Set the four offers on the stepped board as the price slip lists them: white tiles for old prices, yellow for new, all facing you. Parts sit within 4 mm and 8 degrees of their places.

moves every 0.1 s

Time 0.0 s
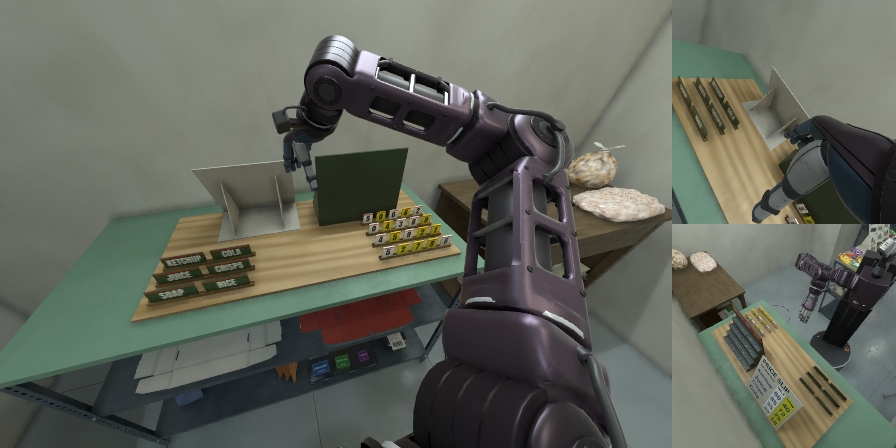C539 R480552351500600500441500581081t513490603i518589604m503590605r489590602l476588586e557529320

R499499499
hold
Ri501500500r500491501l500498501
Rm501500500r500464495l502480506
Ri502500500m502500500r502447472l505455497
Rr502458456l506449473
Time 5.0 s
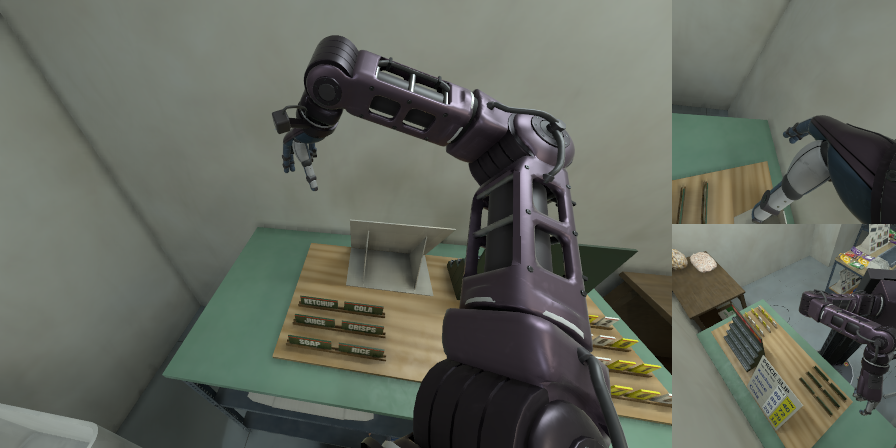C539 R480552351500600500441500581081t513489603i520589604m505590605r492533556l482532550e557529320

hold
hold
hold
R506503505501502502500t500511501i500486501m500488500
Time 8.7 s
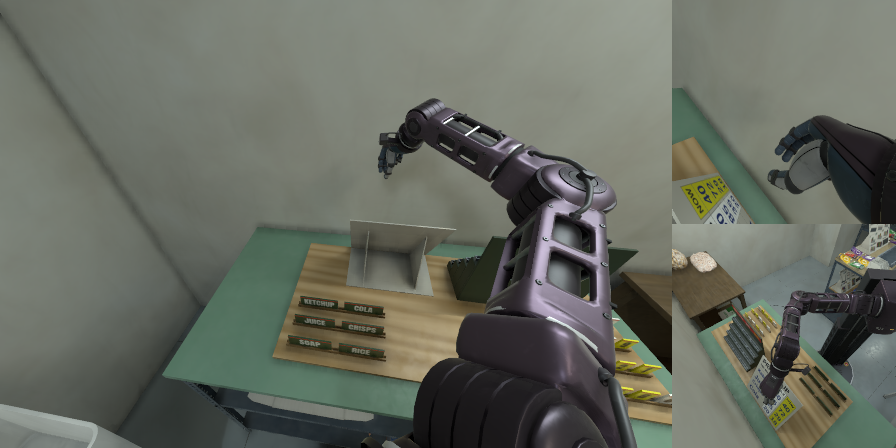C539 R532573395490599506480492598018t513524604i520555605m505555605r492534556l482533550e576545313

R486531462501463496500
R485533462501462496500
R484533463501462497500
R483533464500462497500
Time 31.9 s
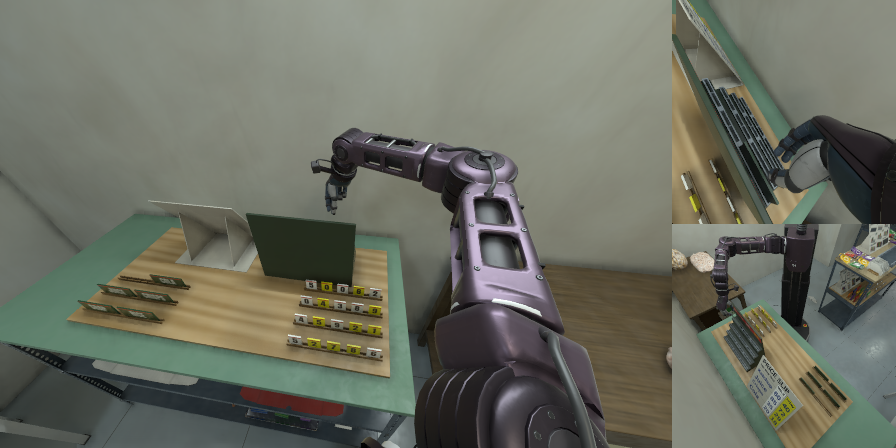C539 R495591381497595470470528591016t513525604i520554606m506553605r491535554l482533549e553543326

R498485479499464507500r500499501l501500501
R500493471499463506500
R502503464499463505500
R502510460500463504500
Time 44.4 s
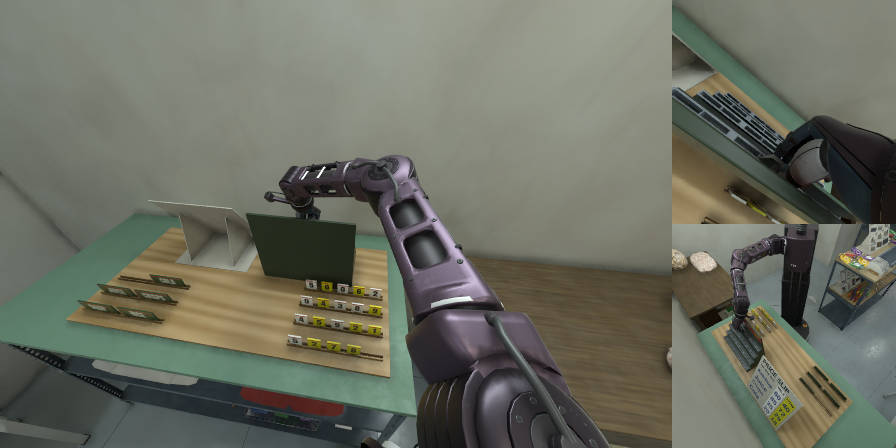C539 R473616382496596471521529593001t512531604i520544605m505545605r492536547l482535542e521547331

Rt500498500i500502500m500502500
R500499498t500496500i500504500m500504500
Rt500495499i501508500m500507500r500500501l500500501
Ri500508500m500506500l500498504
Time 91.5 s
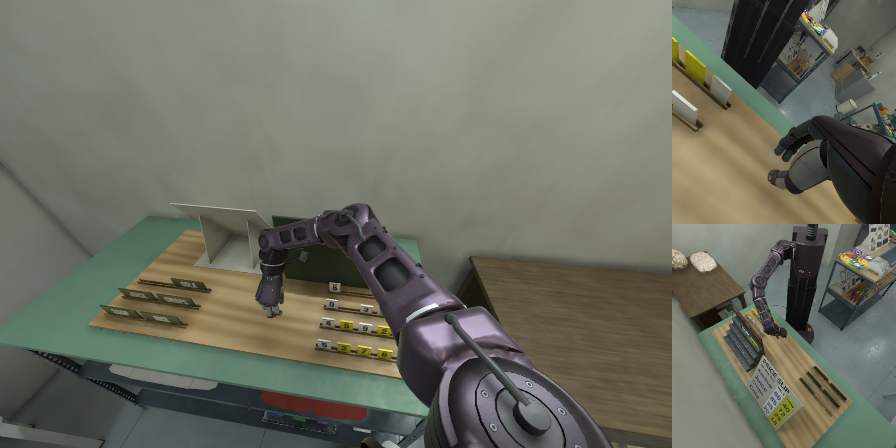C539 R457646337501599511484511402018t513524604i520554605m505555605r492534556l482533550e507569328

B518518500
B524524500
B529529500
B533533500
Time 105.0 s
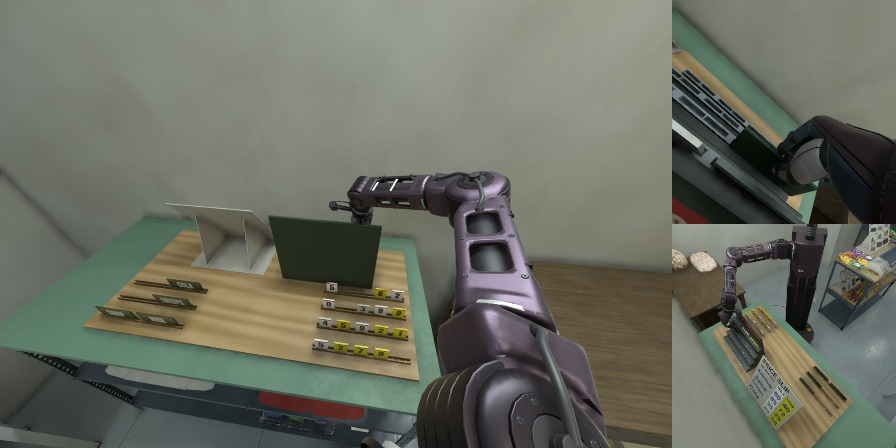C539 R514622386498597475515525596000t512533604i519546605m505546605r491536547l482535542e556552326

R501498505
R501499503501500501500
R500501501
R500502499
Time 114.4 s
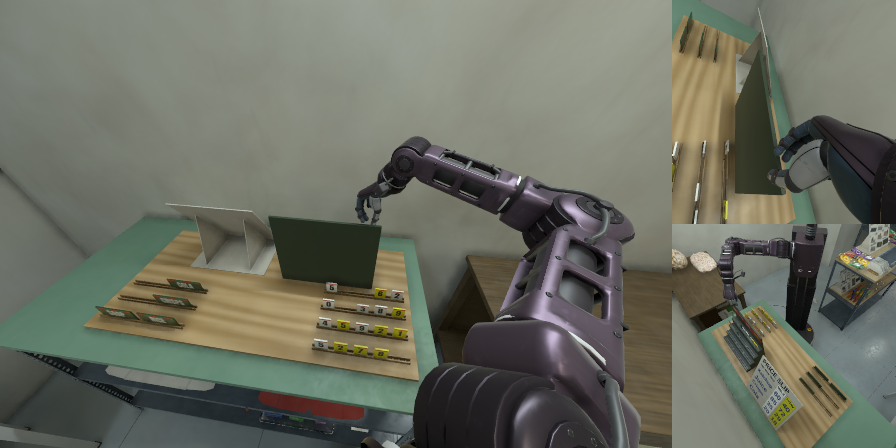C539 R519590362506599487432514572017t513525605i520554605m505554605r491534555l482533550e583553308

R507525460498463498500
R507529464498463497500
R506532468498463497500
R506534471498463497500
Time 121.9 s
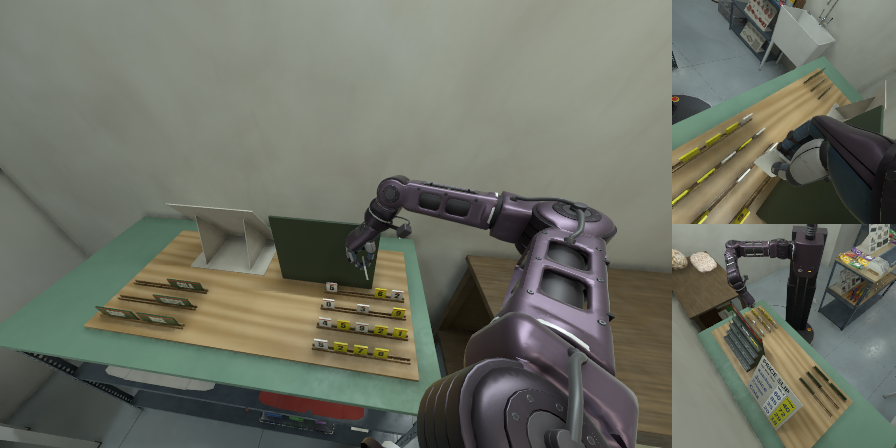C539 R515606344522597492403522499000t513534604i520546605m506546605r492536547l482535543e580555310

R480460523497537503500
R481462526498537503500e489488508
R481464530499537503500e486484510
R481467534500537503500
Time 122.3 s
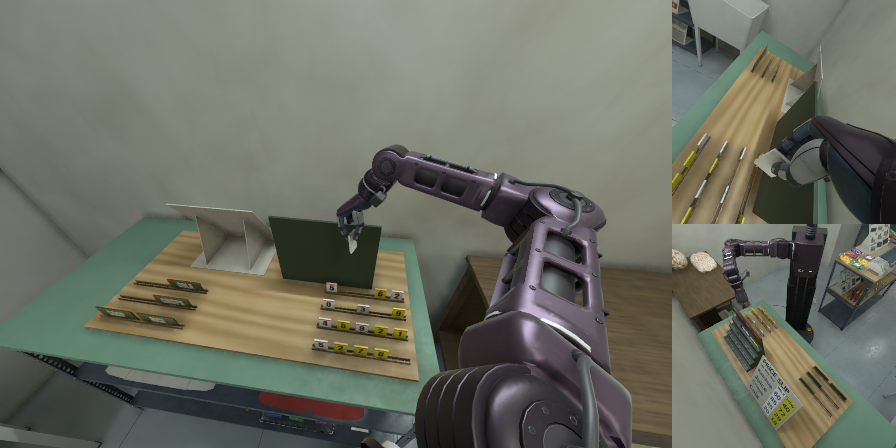C539 R507591354511597480413519546000t513534604i520546605m506546605r492536547l482535543e576551314

R481472538500537503500
R482479541500538502500
R482486544500537501500
R483496546500537499500
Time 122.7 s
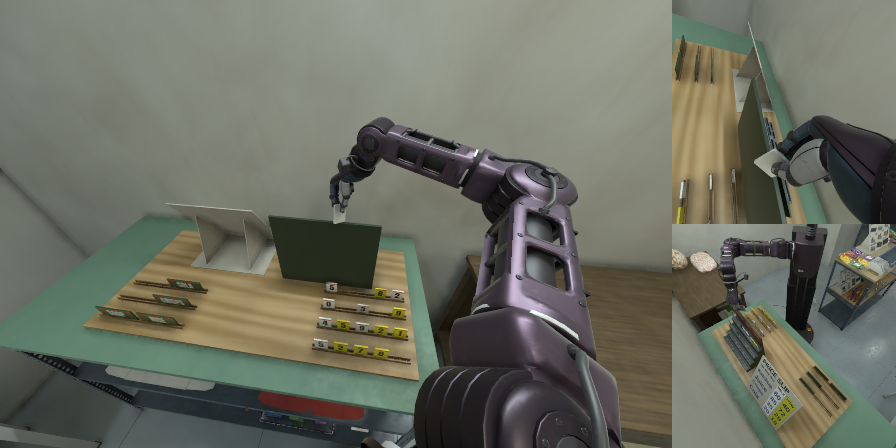C539 R500582370497597477446518582000t513533604i520546605m506546605r492536547l482535543e566545320

R483507546500537498500
R484527540500536496500
R485544532500533494500e458503516
R489559519498526492500e462512514
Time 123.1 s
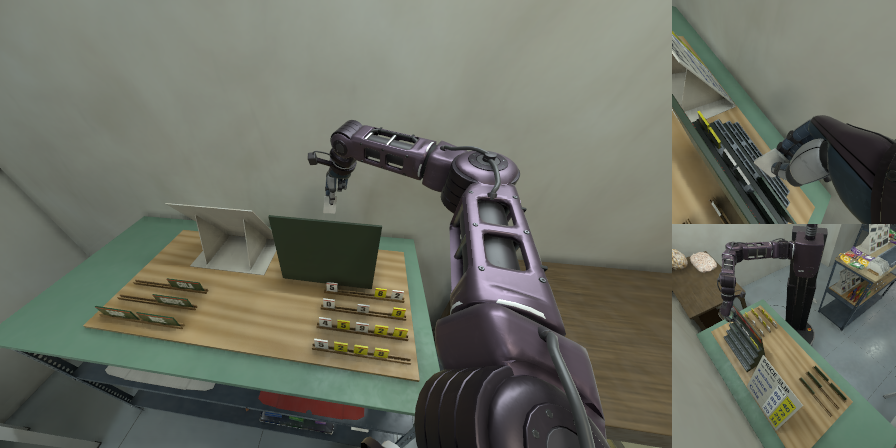C539 R494587385491597478485520597000t513533604i520546605m506546605r492536547l482535543e550543327

R492565507498519491500e467516511
R496563498497512493500
R498556495498507494500
R499541495499504497500
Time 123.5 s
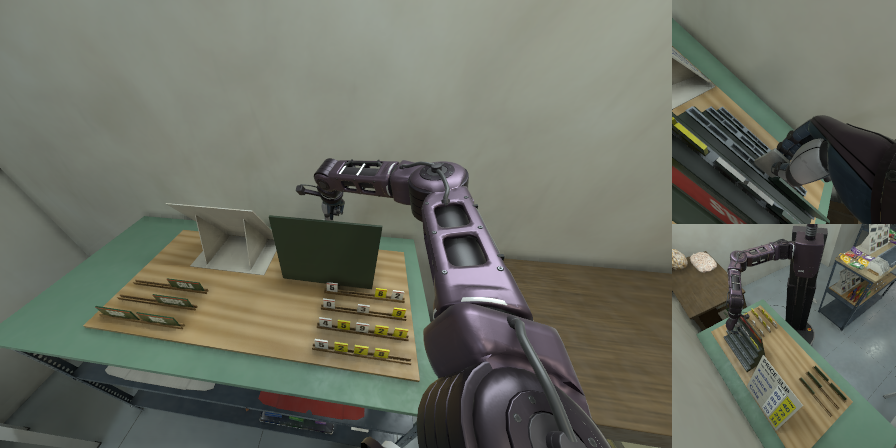C539 R492614388496597476512524596000t513533604i520546605m506546605r492536547l482535543e540550330

R499528496500502498500
R500515497
hold
hold
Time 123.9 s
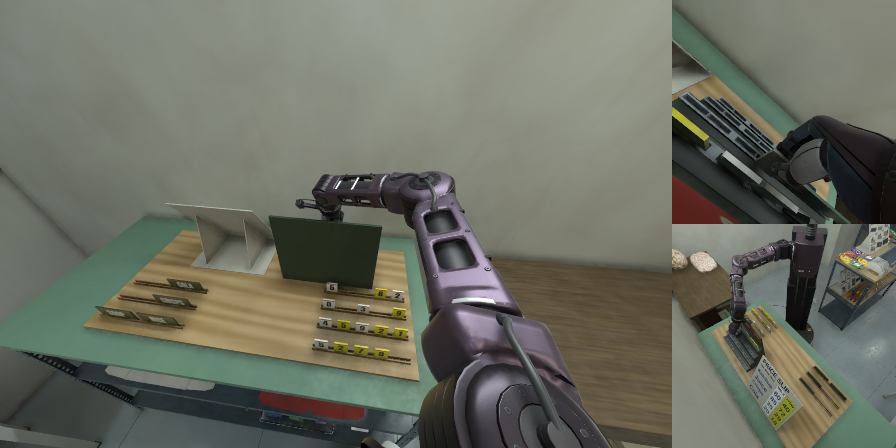C539 R492622387498597476514524596000t513533604i520546605m506546605r492536547l482535543e538554331

hold
hold
hold
R500499498
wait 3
R500499499
R501500501
R501500503500499500500
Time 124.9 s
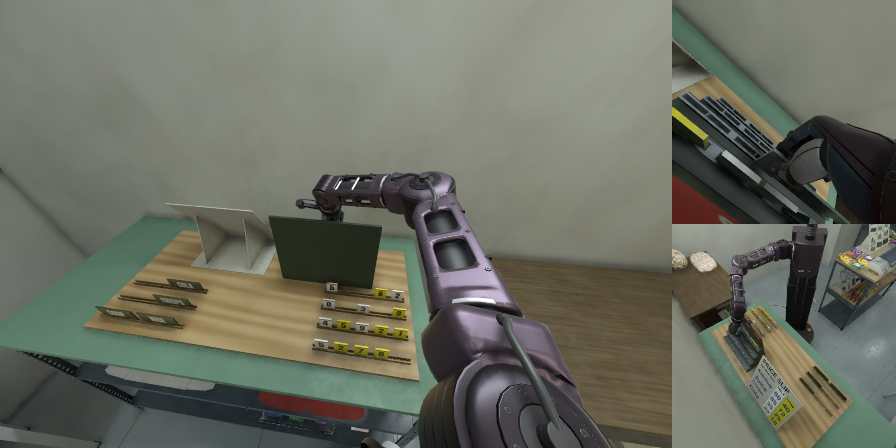C539 R492622387498597476514524596000t513533604i520546605m506546605r492536547l482535543e538554331

R501501505
R501501505500499500500
R500501503
R500501500
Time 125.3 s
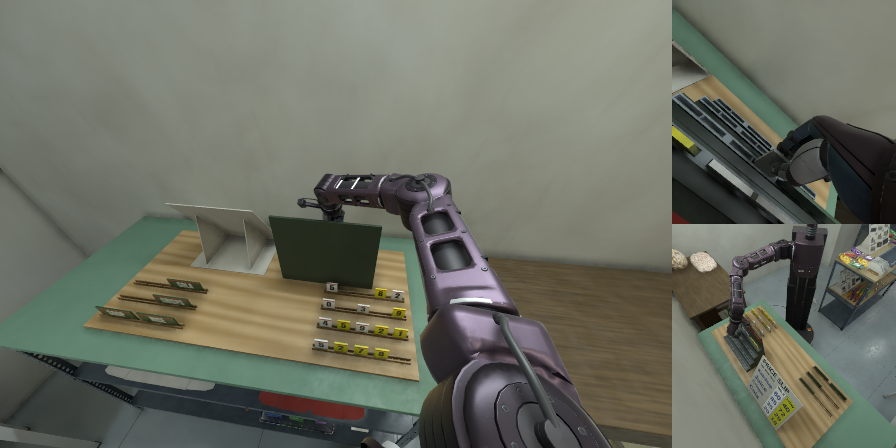C539 R492623390498597475513525596000t513533604i520546605m506546605r492536547l482535543e537555331

R500502499
R500503499
R499504499
R499504498
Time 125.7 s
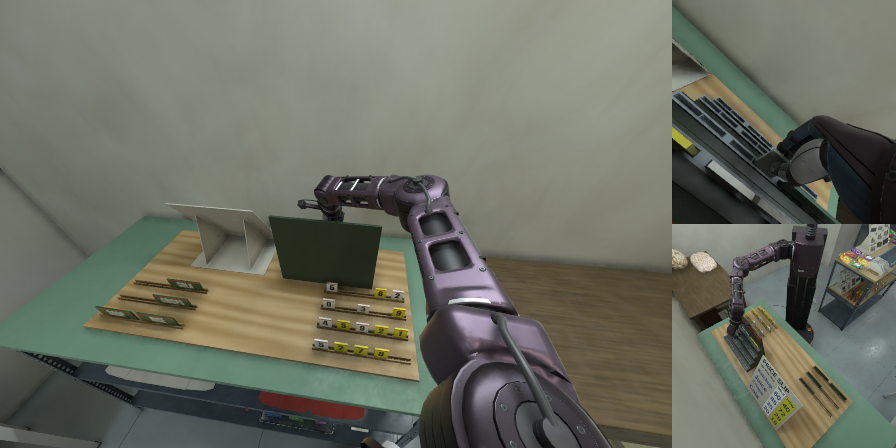C539 R492624390498597475513525596000t513533604i520546605m506546605r492536547l482535543e536556331

R500503498
R500502497
R500502495
R499502494
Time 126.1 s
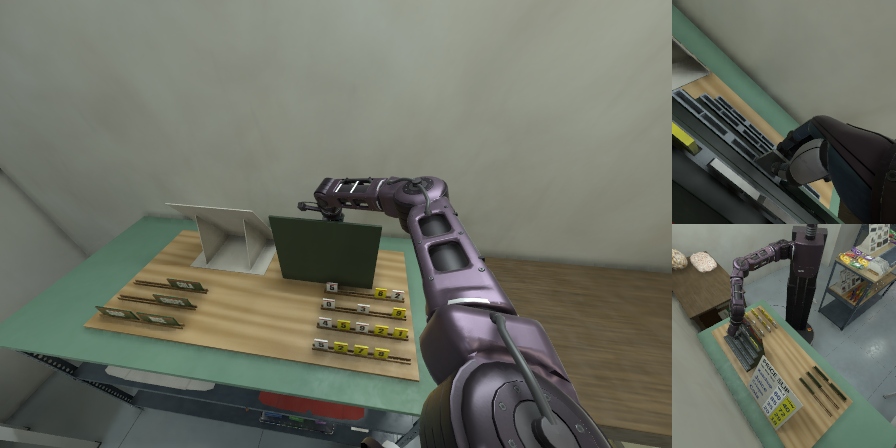C539 R492625389498597476513524596000t513533604i520546605m506546605r492536547l482535543e536557331

R499502494t500508497i500497499
R499502494
R500502495
hold
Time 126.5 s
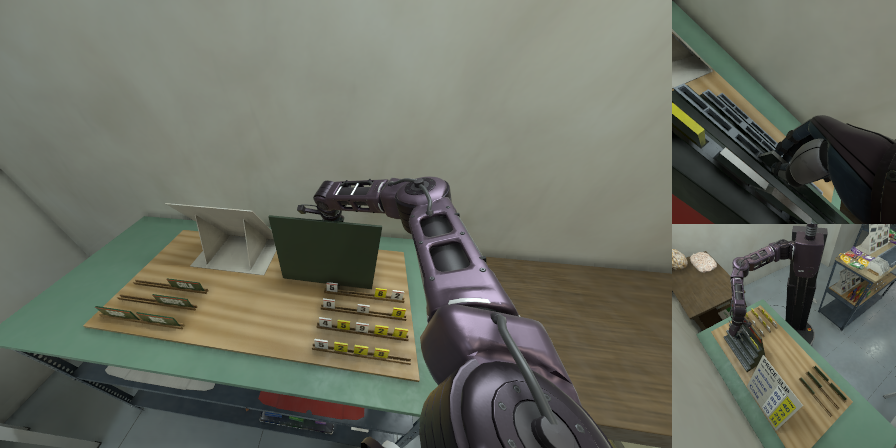C539 R492626388498597476513524596001t513533604i520546605m506546605r492536547l482535543e537557331

hold
R499499498
hold
hold
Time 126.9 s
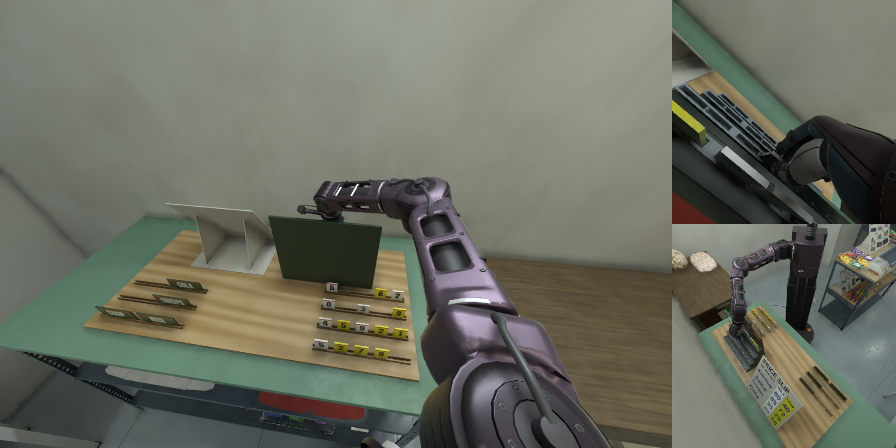C539 R492627388498597476513524596001t513533604i521546605m506546605r492536547l482535543e537557331

hold
hold
Rt500504499i499499500m499498499
Rt500499500i500501500m500501500
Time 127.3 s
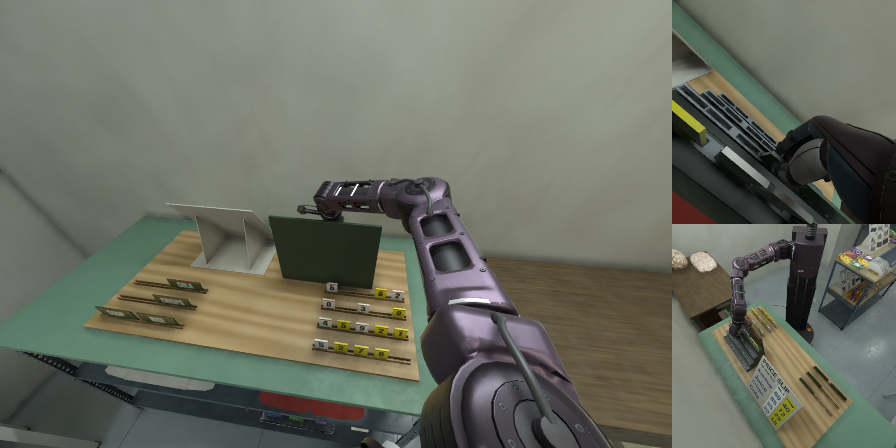C539 R492627388498597476513524596001t513533604i521546605m506546605r492536547l482535543e537557331

Rt500498500i500502500m500502500
Rt500496500i501504500m501504500
Rt500494500i500506500m500506500r500500501l500499502
Rr500497503l501498503
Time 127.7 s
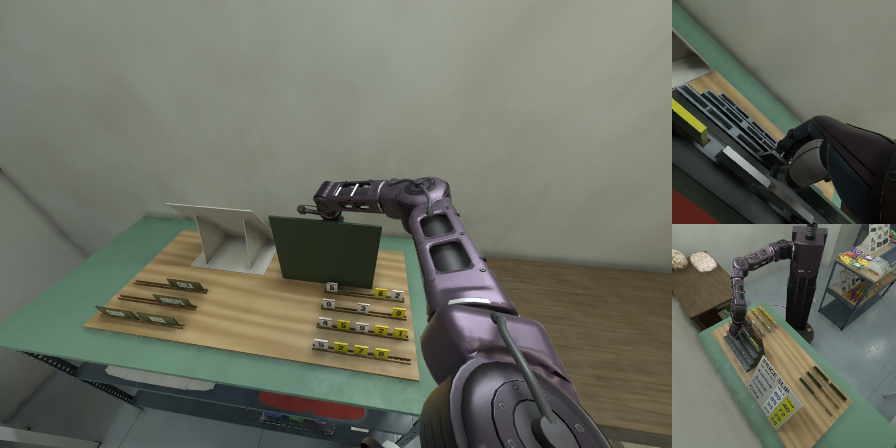C539 R492627388498597476513524596009t513529604i521551605m506550605r492536548l482535543e537557331

Rr500498505l501498505
Rr500499503l500500503
R500493498r500500502l500500502
R500484498r500500502l500500501
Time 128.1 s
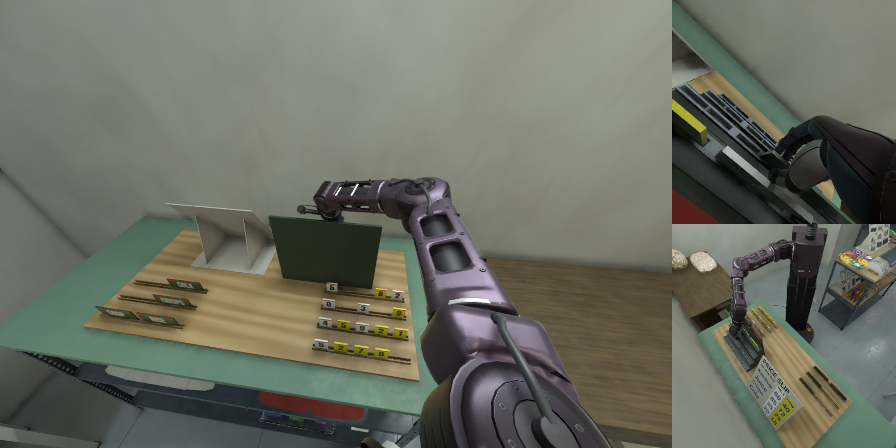C539 R492626387498597476513525596015t513525604i520554605m506553605r492534552l482534547e537557331

R500470500501499500500l500500501
R500456502501497501500r500500502l500500501e507479498
R501444502502493502500l500500501
R501435500504488503500r500500502
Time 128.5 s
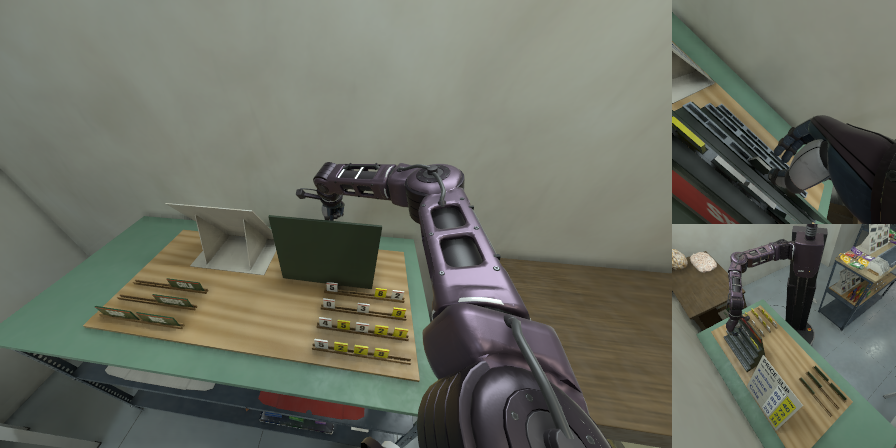C539 R492611388498597477509523597015t513525604i520554605m506553605r492533554l482533549e541549330

R500436491504480503500l500500501
R499443479504472503500
R497460466502466502500e532487488
R496478458501464501500
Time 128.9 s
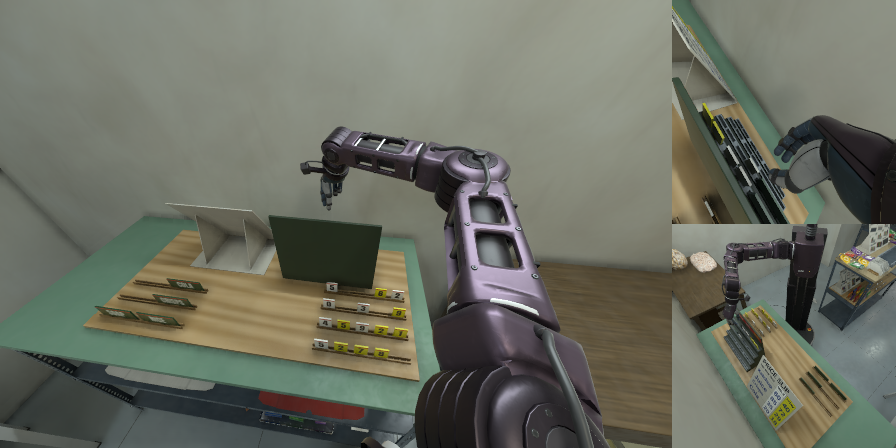C539 R492589382501598482475518595015t513525604i520554605m506553605r492533556l482533550e551542326

R495495454500463500500
R495506453499462499500
R496514455499462498500
R496521457499462498500t500499500i500501500m500501500
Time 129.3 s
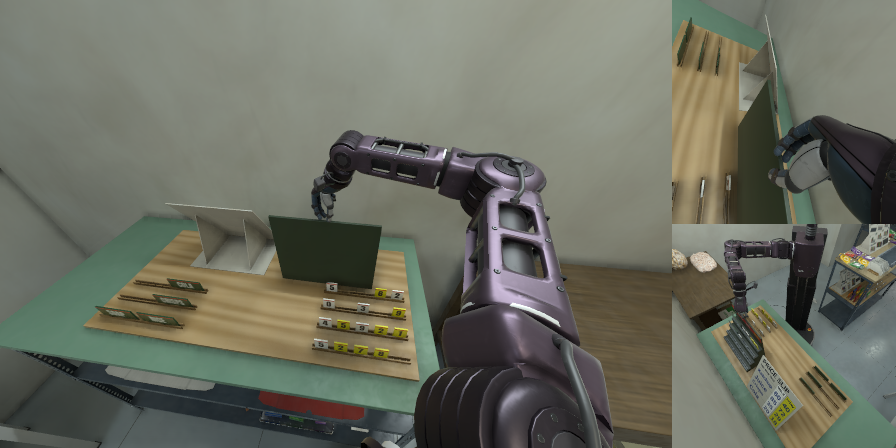C539 R490590365511598486432518571015t513525604i520554605m506553605r492533556l482533550e561544323

R497526461498463497500
R497529464498463497500t500499500
R497533469498463496500
R497534474499463496500e494508504
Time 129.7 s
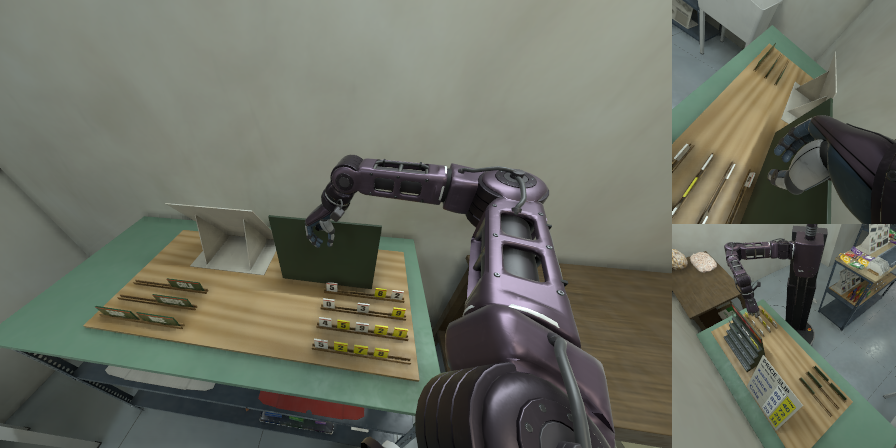C539 R490601352521598492407522529017t513524604i520555605m506554605r492533556l482533550e563549322

R498535479500463495500e489506506
R499535484500463494500
R501536489501463493500
R501535493502463493500
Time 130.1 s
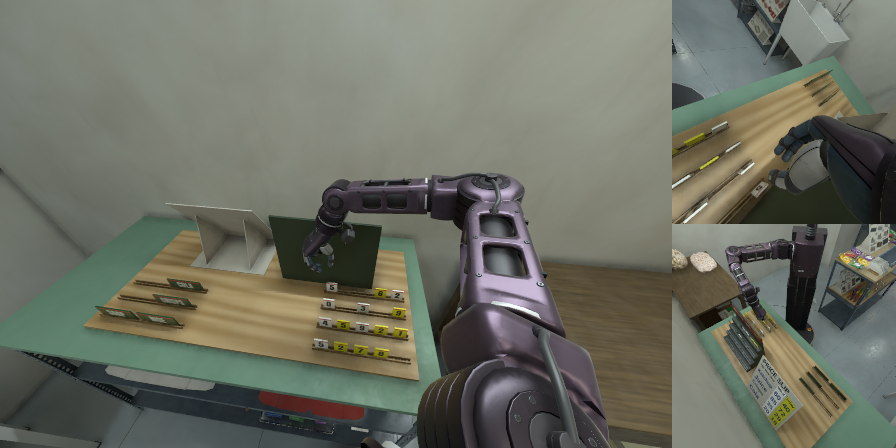C539 R490615346529595505407530481017t513524604i520555605m506554605r492533556l482533550e558552325

R502534498503463493500
R502533503504464493500
R503532508506464493500e477509508
R504532512507464493500
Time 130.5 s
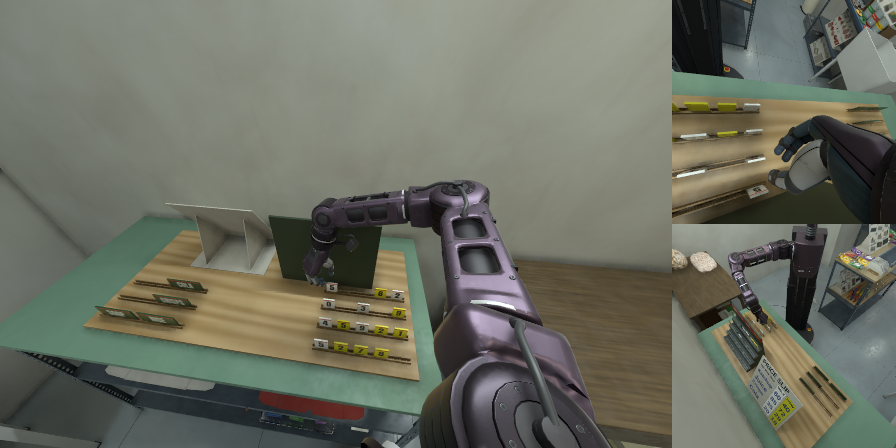C539 R491628347531592525430540441017t513524604i520555605m506554605r492533556l482533550e550557328

R505531516508464494500
R505532518509464494500
R505530519509466495500
R505529518509469497500
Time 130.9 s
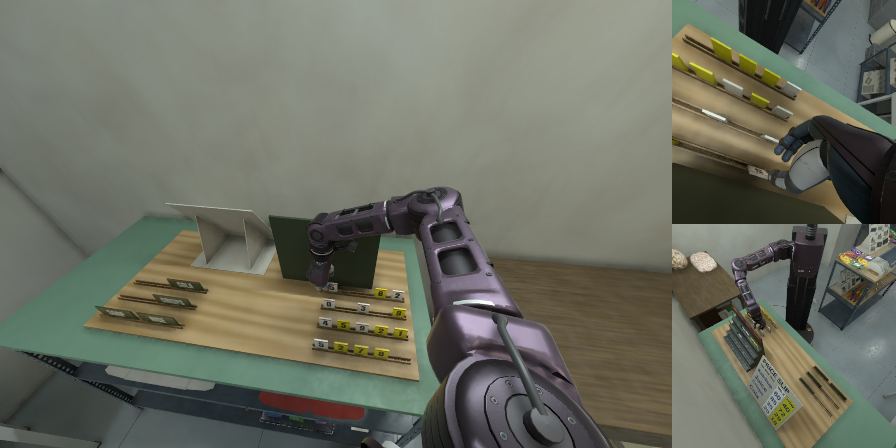C539 R493640355520585548467552421018t513524604i520555605m506554605r492533556l482533550e543562330

R505526515508476498500
R503523510506484499500e494508500
R501515505503492500500
R500507502501497500500
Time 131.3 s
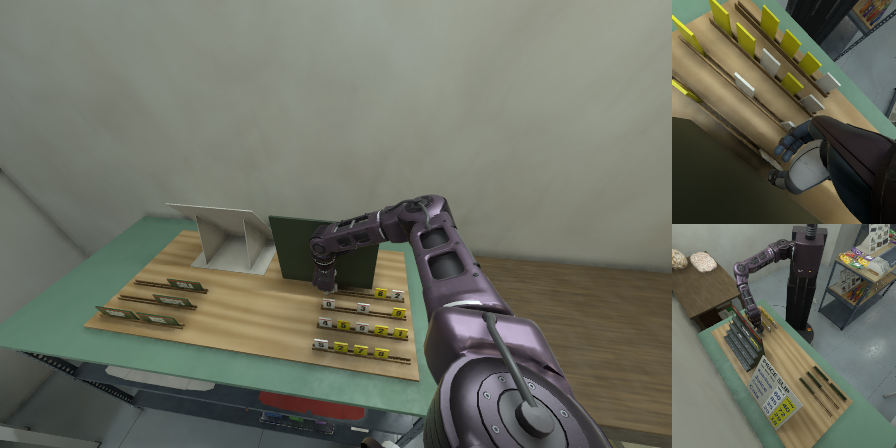C539 R494650361509581558488558420018t513524604i520555605m506554605r492533556l482533550e540566330

R500501499501499500500
hold
hold
R499507500
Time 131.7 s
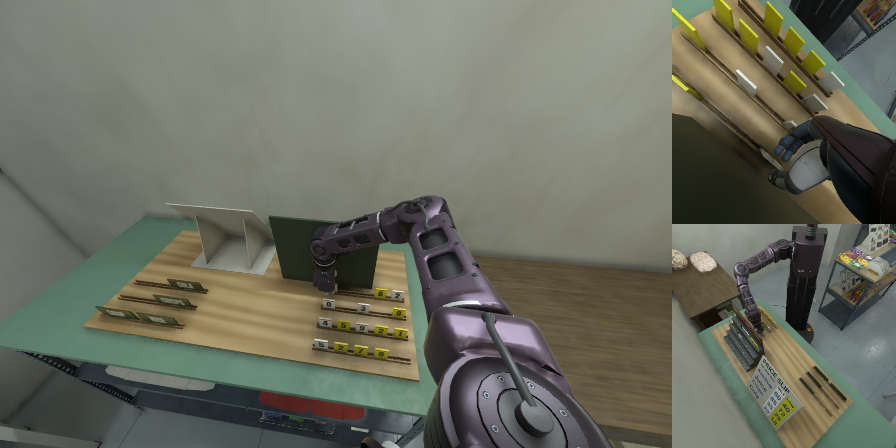C539 R494650361508581558489559420018t513524604i520555605m506554605r492533556l482533550e540566330

R499516501
R499520500
R499517498
R499510497500500500500
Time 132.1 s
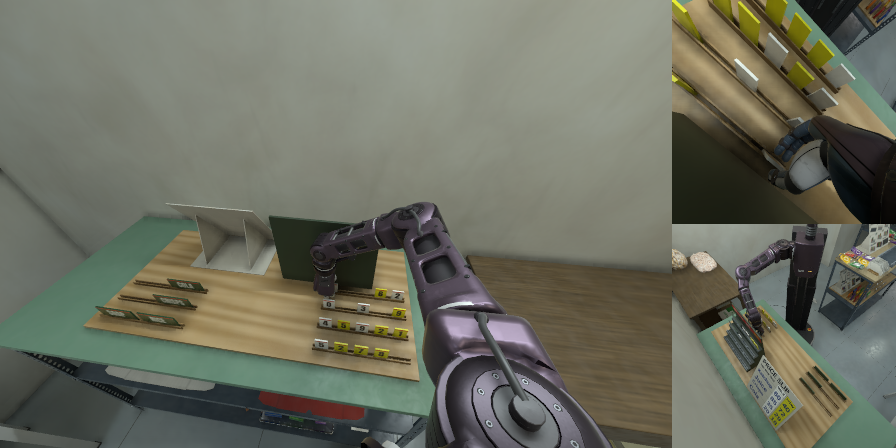C539 R494656361508581558489559420018t513524604i520555605m506554605r492533556l482533550e538570330

hold
R500500499
Rt500505500i499496500m500496500
hold
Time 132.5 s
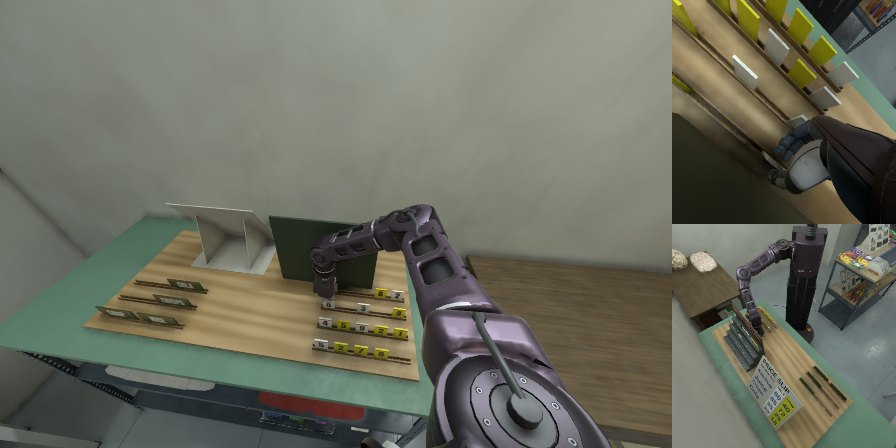C539 R494658361508581558488559420016t513525604i520554605m506553605r492533556l482533550e537570329

Ri500496500m500496500
Rt500504500i500496500m500496500
Rt500504500i500496500m500496500
Rt500502500i500495500m500496500
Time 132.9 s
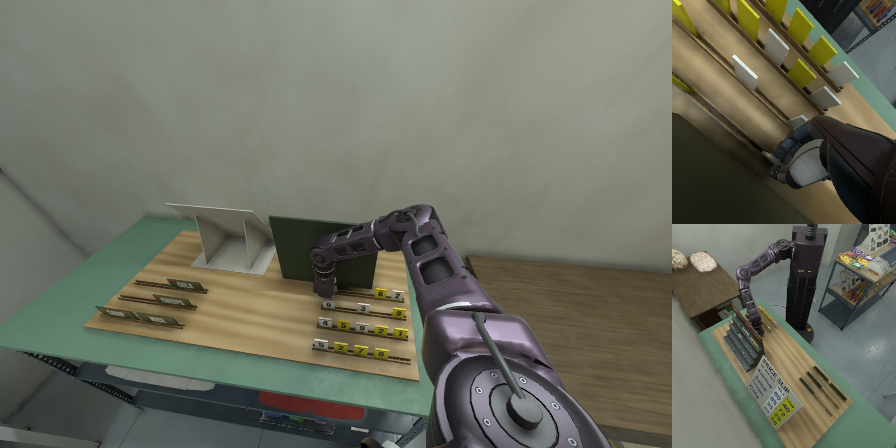C539 R494658361508581558489559420006t513530605i520549605m506548605r492533556l482533550e537570329

Rt500499500i500495500m499500500
Rt500505498i500499499m499499499r500500499
Rt501511496i499498498m500497498r500500498l501500498
Rt501512496i499497498m500496498r500500497
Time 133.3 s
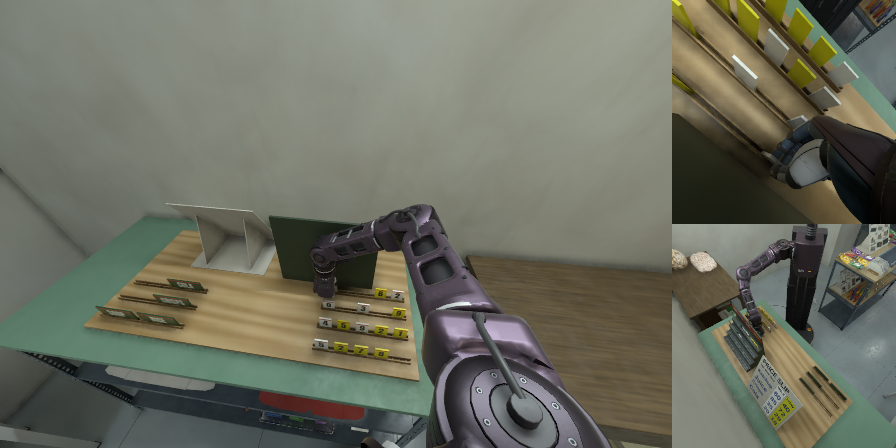C539 R494658361508581558488559420004t513531604i520548605m505548605r492533555l482533549e537570330

R500498499t501509497
R500492497r500500498l500500498
R500484495m500495498r500500498
R498473493t500508498i499496499r500500498l500500498
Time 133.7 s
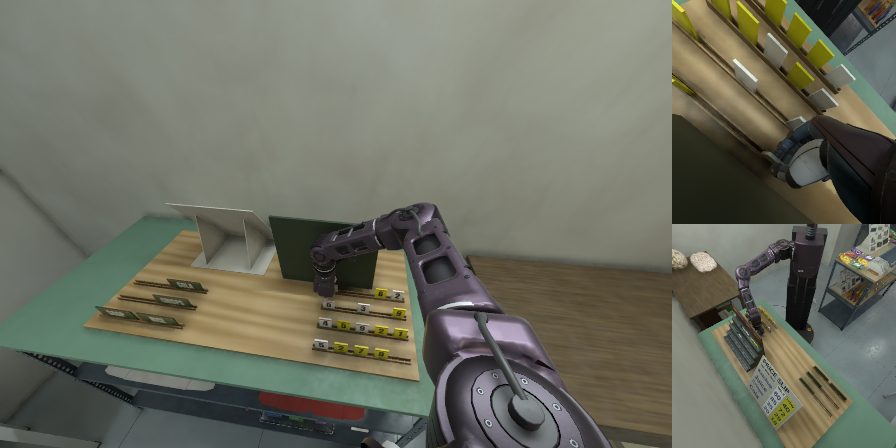C539 R494656360508581558488558420003t513532604i520548605m505548605r492533552l482533547e538569329

R498468492
R499470493t500505499i499496499r500500498l500501498
R499478495i499496499r500500498e507486500
R499487497t500506498m499496499r500500498l500501498
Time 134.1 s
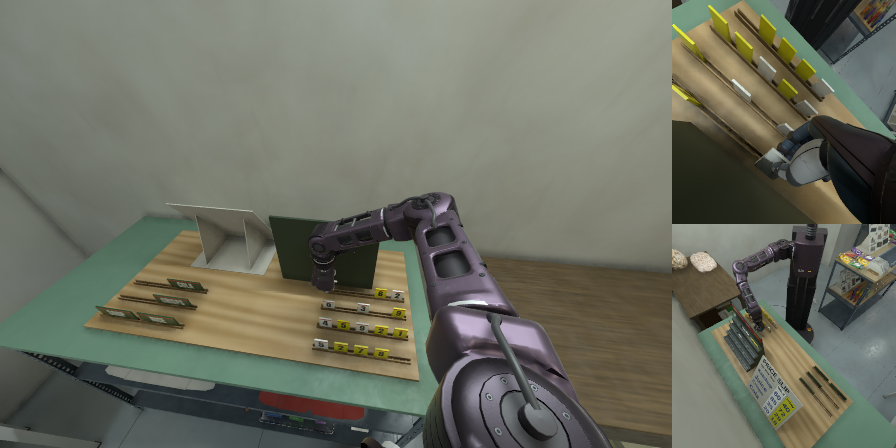C539 R493645358508581558488559420000t513534604i520546605m506546604r492533550l482534545e542563330

Rr500501498
Ri499495498
hold
hold
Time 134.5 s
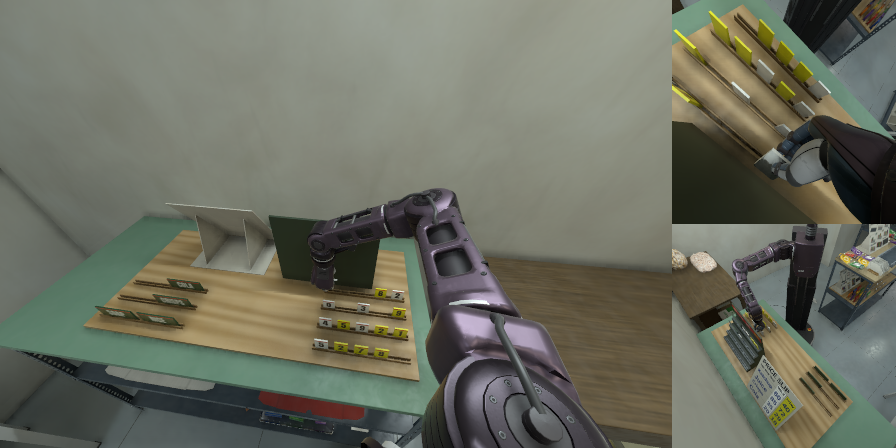C539 R493643358508581558488559420000t513533604i519546605m505546605r492534548l482535543e542562330

R499491496498504500500
R498483493497509501500r499501499
R496477489494516502500
R495476486492523503500
